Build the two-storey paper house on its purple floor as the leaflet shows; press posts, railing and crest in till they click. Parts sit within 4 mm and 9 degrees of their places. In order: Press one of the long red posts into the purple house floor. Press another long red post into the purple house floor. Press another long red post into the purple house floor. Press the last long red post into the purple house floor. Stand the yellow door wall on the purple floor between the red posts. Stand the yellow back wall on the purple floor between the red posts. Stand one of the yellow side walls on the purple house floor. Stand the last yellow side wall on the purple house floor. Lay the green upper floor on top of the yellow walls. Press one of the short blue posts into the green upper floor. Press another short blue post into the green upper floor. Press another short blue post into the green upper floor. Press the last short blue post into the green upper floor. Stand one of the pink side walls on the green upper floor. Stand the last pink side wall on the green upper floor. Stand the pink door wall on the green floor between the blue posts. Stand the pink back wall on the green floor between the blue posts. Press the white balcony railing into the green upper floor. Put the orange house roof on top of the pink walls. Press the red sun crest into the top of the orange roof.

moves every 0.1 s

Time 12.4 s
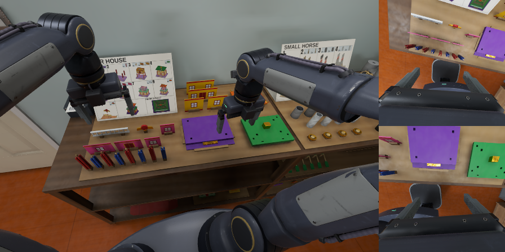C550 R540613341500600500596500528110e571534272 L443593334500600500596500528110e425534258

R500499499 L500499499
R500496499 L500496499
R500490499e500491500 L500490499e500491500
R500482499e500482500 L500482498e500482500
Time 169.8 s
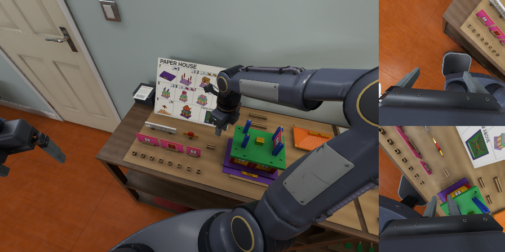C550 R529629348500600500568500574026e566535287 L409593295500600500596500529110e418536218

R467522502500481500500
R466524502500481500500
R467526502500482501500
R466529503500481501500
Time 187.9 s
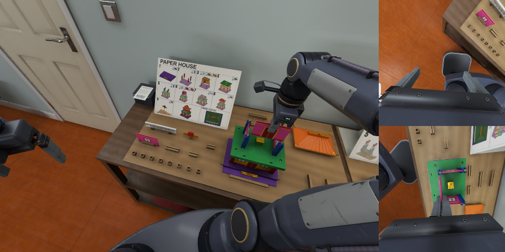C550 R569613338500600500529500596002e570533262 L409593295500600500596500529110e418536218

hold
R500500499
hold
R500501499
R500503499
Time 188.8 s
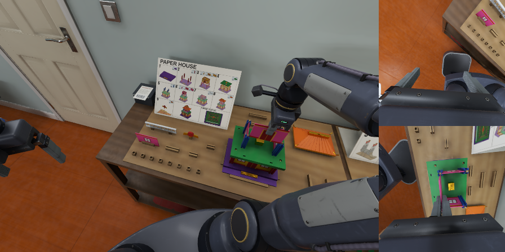C550 R569617338500600500529501596002e570533263 L409593295500600500596500529110e418536218

R501512499
R501515499
R500521499
R500530500
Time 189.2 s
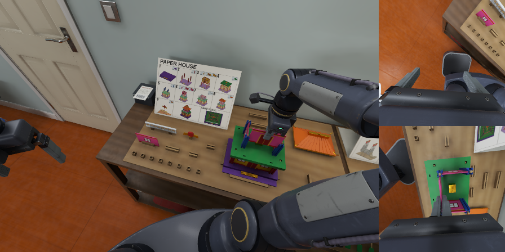C550 R569625337500600499529501596002e570533266 L409593295500600500596500529110e418536218

R500531500
R500525499
R500517499
R500510499
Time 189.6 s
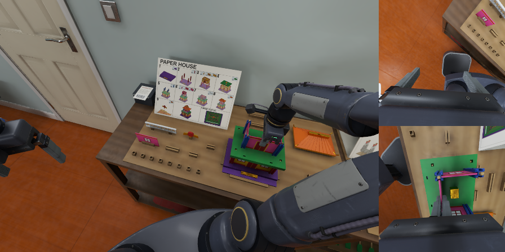C550 R569635338500600500529501596002e570533272 L409593295500600500596500529110e418536218

R500504499
R500501499
hold
hold
R500500499500500500524
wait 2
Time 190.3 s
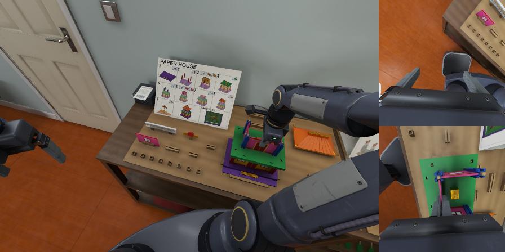C550 R569635337500600500529500596002e570533272 L409593295500600500596500529110e418536218

hold
hold
R500500500
R500495500
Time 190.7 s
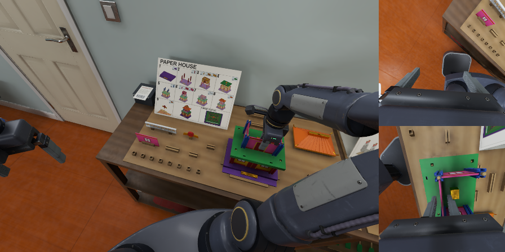C550 R569636337500600500529500596026e570533272 L409593295500600500596500529110e418536218

R500486500
R500473499
R500461499
R489461502
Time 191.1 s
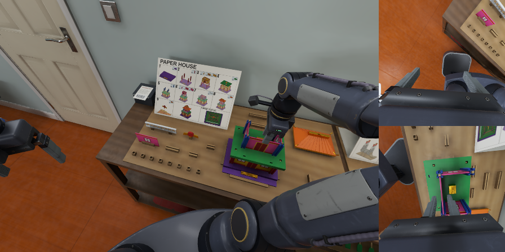C550 R569623338500600500529500596026e570533267 L409593295500600500596500529110e418536218

R470473507
R454489511
R448501512
R446507512
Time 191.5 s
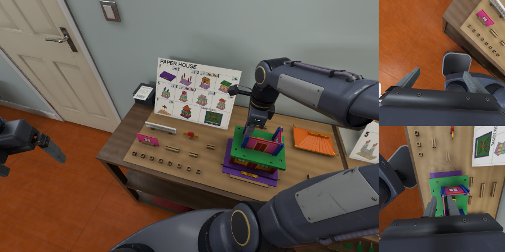C550 R550619342500600500529500596026e570533270 L409593295500600500596500529110e418536218

R445511512
R446512512
R446513513
R446514513
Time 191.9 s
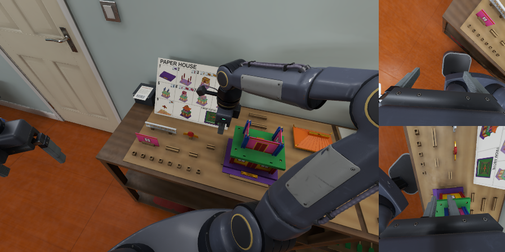C550 R527625348500600499529500596026e567535286 L409593295500600500596500529110e418536218

R447514512
R448515512
R447516512
R448516512
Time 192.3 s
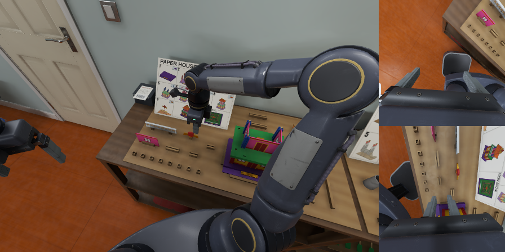C550 R505631353500600499529501596026e558538302 L409593295500600500596500529110e418536218

R447516512501499500500
R449517511
R449518511e465520531
R450518512
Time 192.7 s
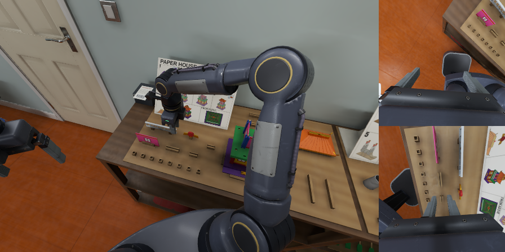C550 R483639358501600500529500596026e543545317 L409593295500600500596500529110e419536217

R450519512
R449520512
R449522512
R454522511
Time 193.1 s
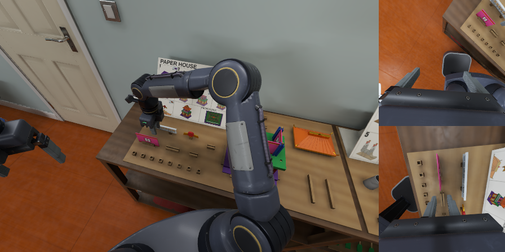C550 R462648363501600499529500596026e526556326 L409593295500600500596500529110e419536217

R460522510
R470519508
R482515505
R492509502
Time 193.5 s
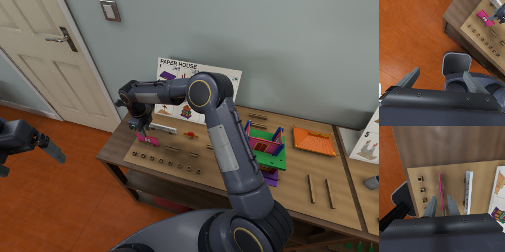C550 R451655366501600500529500596026e514566330 L409593295500600500596500529110e419536217

R498504501
hold
hold
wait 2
R502499499
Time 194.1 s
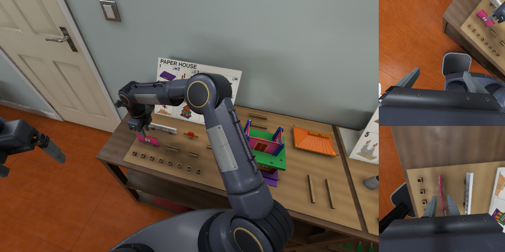C550 R450656366500600500529500596026e513567330 L409593295500600500596500529110e419536217

R503499499
hold
hold
hold
R500506500
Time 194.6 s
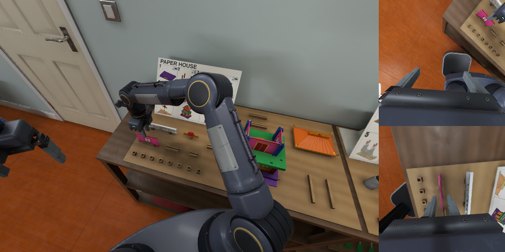C550 R451656366500600500529500596026e513567330 L409593295500600500596500529110e419536217

R500513500
R501520499
R501522499
R501519499
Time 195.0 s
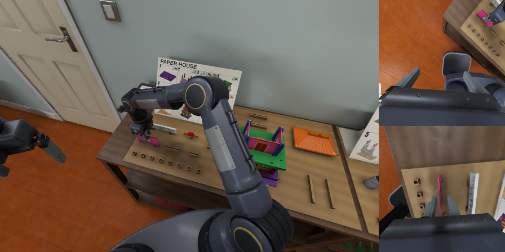C550 R451663366500600500529500596026e511570331 L409593295500600500596500529110e419536217

R501514499
R501506499
hold
hold
R501499500500500501474
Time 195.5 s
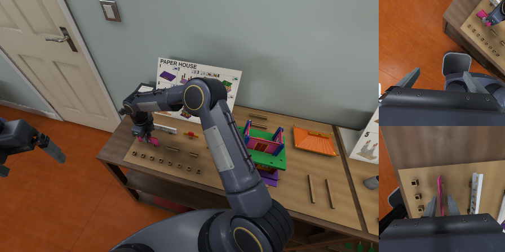C550 R451667366500600500529500596026e511571332 L409593295500600500596500529110e419536217

hold
hold
hold
hold
